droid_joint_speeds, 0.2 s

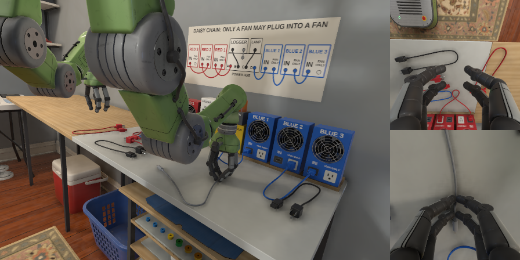R joints -13 10 16 80 131 133 40, 508 -101 16, 0 0 -100, -23 97 0, 0, tips 19 -4 148, 18 9 148, -18 7 148, -18 -8 148. L joints 44 -22 70 72 114 159 -21, 370 455 155, 9 0 -100, 0 100 0, 34, tips 18 25 147, 18 -25 147, -18 -25 147, -18 25 147. Torso joints 751. Base. Camera -83 -460 344, 75 62 -26, 65 -75 9

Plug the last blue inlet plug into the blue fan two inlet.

[-0.04, -0.11, 0.06, 0.11, -0.06, 0.09, -0.02, 1.00, 0.000, 0.008, -0.002, 0.000, -0.009, -0.002, 0.000, -0.010, -0.005, 0.000, 0.008, -0.005, 0.01, -0.01, 0.01, 0.00, 0.00, 0.00, -0.01, 0.73, 0.000, 0.000, 0.000, 0.000, 0.000, 0.000, 0.000, 0.000, 0.000, 0.000, 0.000, 0.000, 0.000, 0.000, 0.000, 0.00]
